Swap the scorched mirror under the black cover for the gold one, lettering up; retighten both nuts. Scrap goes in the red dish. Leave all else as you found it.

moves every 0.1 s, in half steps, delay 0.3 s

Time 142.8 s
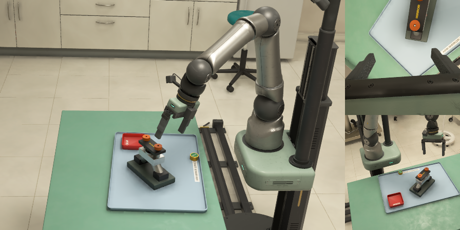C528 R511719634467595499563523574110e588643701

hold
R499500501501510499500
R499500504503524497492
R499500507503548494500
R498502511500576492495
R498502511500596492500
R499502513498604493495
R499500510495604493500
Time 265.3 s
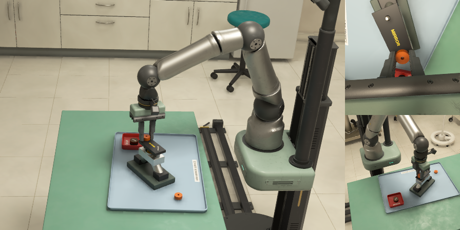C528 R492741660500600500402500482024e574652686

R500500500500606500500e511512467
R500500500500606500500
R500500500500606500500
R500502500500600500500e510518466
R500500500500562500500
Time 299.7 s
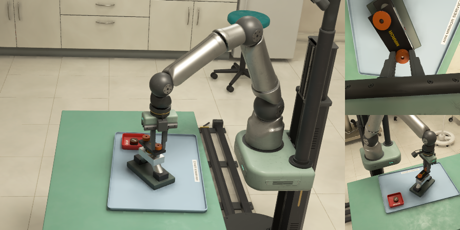C528 R503740646500600500600500506024e573650693

R500500500500606500500
R500500500500606500500
R500500500500606500500
R500500500500606500500
R500500500500608500500
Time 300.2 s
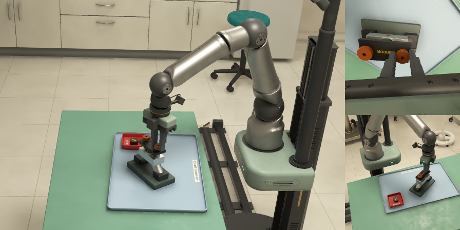C528 R503740646500600500558500418024e577650688

R500500500500608500500e515506475
R500500500500606500500
R500500500500606500500
R500500500500606500500
R500500500500606500500
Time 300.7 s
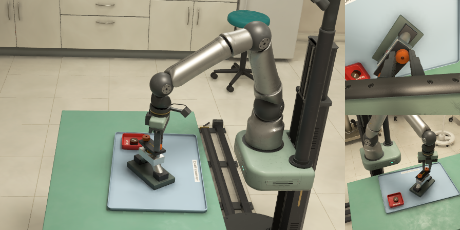C528 R503741646500600500461500408024e580652683

R500500500500606500500
R500500500500606500500e516512471
R500500500500606500500
R500500500500608500500
R500500500500608500500
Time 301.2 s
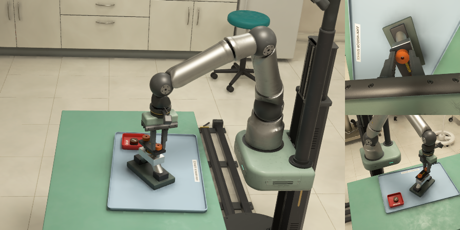C528 R503741646500600500401500484024e583654677

R500500500500606500500
R500500500500606500500
R500500500500598500500e518528457
R500500500500562500500
hold
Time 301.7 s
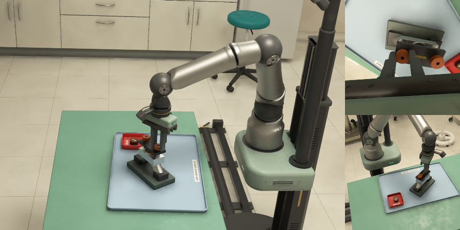C528 R503741646500600500435500576024e587658669

hold
hold
R500500500500500500510
hold
hold
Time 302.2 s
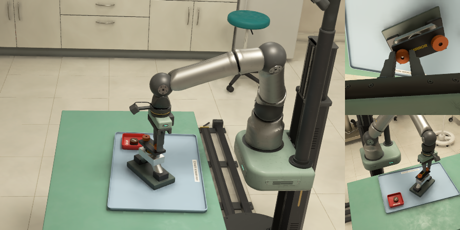C528 R503741646500600500467500594024e589661665

hold
R500500500500476500500
R500500500500432500500
R500500500500402500500
R500500500500394500500
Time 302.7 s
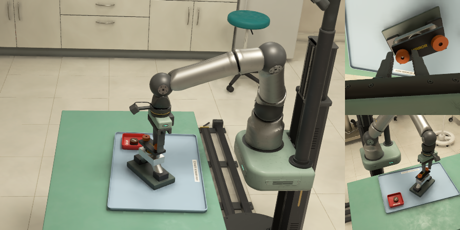C528 R503741646500600500460500592034e589660665

R500500500500394500500e487484526
R500500500500394500500
R500500500500394500500
R499500501500394500500
R500500500500394500500
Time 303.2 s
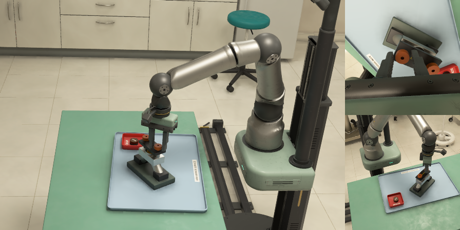C528 R503741646500600500402500519034e585655673

R500500500500394500500
R500500500500394500500
R500500500500394500500e489494517
R500498500500394500500
R500500500500394500500
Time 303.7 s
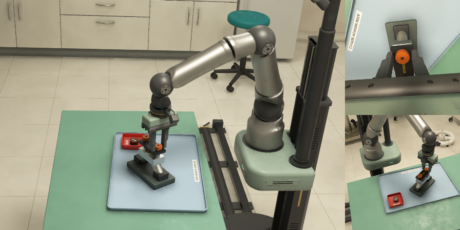C528 R503741646500600500432500426034e581652681

R500500500500394500500
R500500500500394500500
R500500500500394500500
R500500500501394499500
R500500500500394500500e492500512
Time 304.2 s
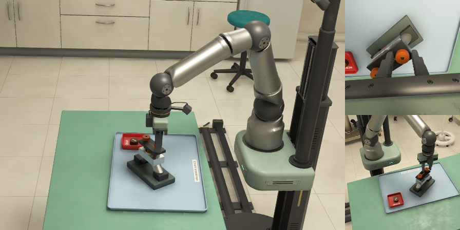C528 R503741646500600500526500404034e578651687

R500500500500394500500
R501500501500394500500
R499500501500394500500
R500500500500392500500
R501500499500392500500
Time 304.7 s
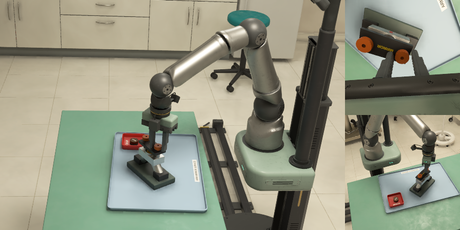C528 R503741646500600500596500471034e575650691

R500500500500394500500
R500500500500394500500
R500500500500394500500e495498509
R500500500500394500500
R500500500500394500500
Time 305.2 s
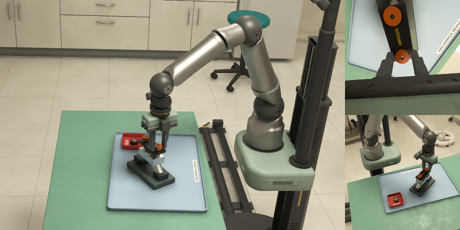C528 R503741646500600500575500566034e572650696

R499500501500394500500
R500500500500394500500
R500502500500394500500
R500500500500418500500
R500500500500462500500
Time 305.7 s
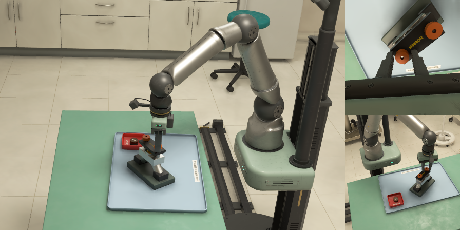C528 R503741647500600500484500599034e569650699

hold
R500500500499500499500
R500500500499500499465
R500500500500500500500
hold
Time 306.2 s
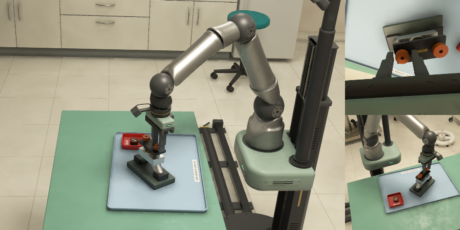C528 R503741647500600500448500586034e568650701

hold
R500500500500524500500
R500500500500568500500
R500500500500598500500e515498481
R500500500500604500500
R500500500500606500500
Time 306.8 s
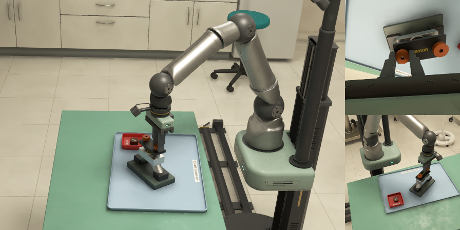C528 R503741646500600500461500592024e568650700

R500500500500608500500
R500500500500606500500
R500500500500606500500
R500500500500606500500
R500500500500606500500
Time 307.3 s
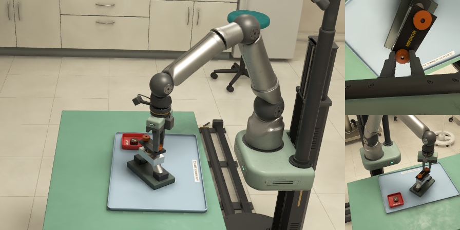C528 R503741646500600500557500582024e572649696

R500500500500606500500
R500500500500608500500e513504480
R500500500500608500500
R500500500500606500500
R500500500500606500500
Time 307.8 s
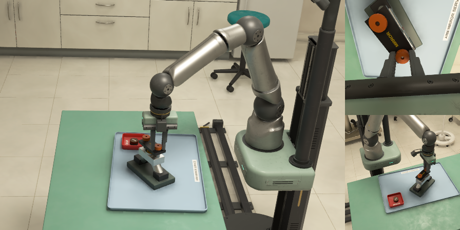C528 R503741646500600500600500496024e574650692

R500500500500606500500
R500500500499606499500
R500500500499608499500e512504478
R500500500500608500500
R500500500500606500500
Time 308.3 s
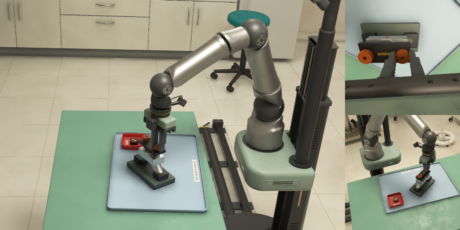C528 R503741646500600500549500413024e577651687

R500500500500606500500
R500500500500606500500
R500500500500606500500
R500500500500608500500e516510474
R500500500500608500500
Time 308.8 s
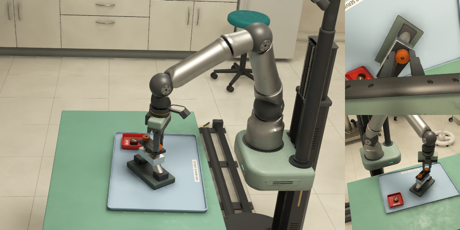C528 R503741646500600500452500412024e580652682

R500500500500606500500
R500500500500606500500
R500500500500606500500
R500500500500606500500e517516467
R500500500500606500500
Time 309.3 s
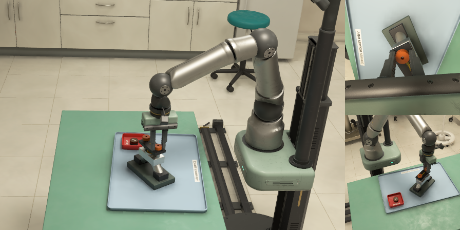C528 R503741647500600500400500494024e584655675

R500500500500606500500
R500500500500608500500
R500500500500584500500
R500500500500540500500
hold
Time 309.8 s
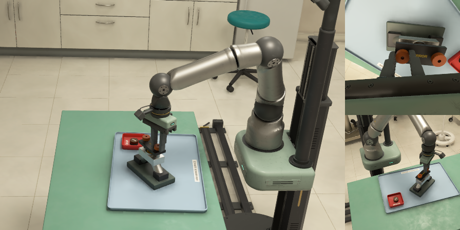C528 R503741646500600500442500581025e588659666

R500500500500504500500
hold
hold
R500500500500502500513
hold
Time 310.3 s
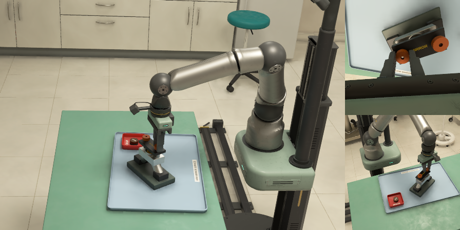C528 R503741646500600500466500594024e589660665

hold
hold
R500490500
R500470500e507500498
R503442503499494504511e520490508
R506418503496482513500
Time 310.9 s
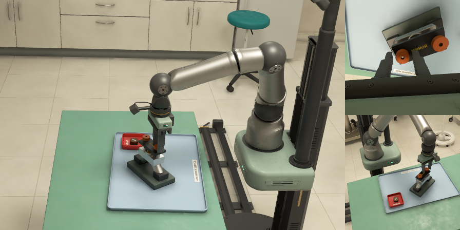C528 R503741646500600500467500594037e589660665

R512406508488464525520
R519414512479446535500
R522438512474442534520e554430637
R517472508477454525500e532456603
R513494504481466518500e518474571
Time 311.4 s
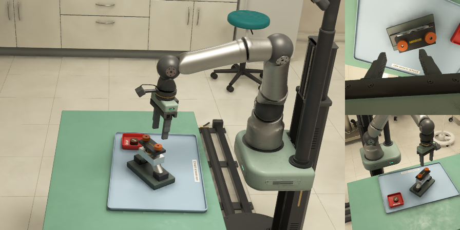C528 R504721647487599492448500586069e600648681

R513496504484470515500e508480568
R513494504484472515500e500482579
R516496504481470512521e499486572
R517500505479466511500e505494542
R519498503476464511500e511498521
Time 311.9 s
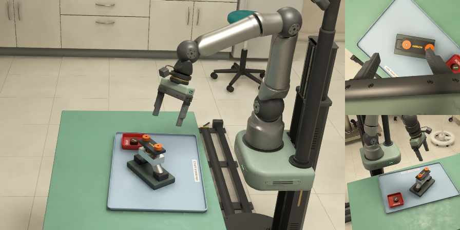C528 R509715649475590465420500559089e605640705

R521496503474464511500e506498514
R519494506475466510500e498498514
R517494505479470508500e489498517
R513496504485480505500
R506498500493490502500
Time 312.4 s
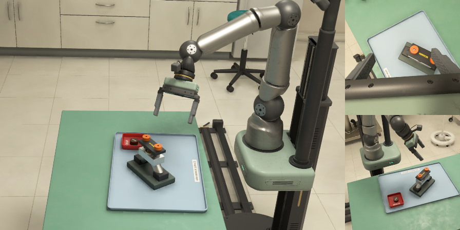C528 R514714651481577439405501531110e606639713

R500500500
hold
hold
hold
hold
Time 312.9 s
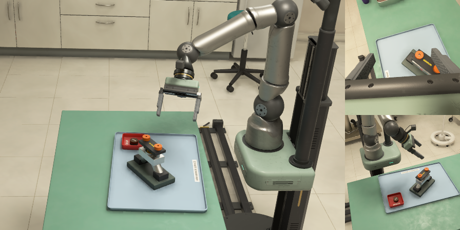C528 R516714651487571430402500518110e605639715

hold
hold
hold
hold
hold
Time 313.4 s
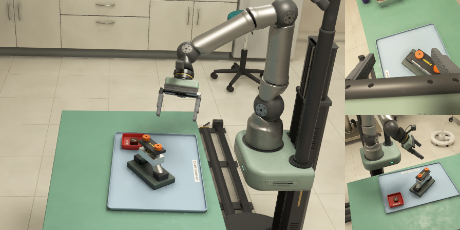C528 R516714651487571430402500518110e605639715

hold
hold
hold
hold
hold
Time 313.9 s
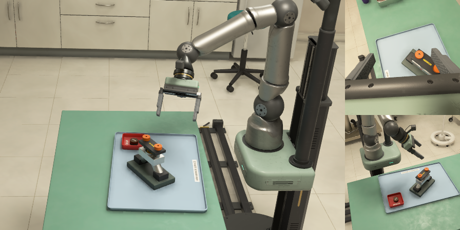C528 R516714651487571430402500518110e605639715

done
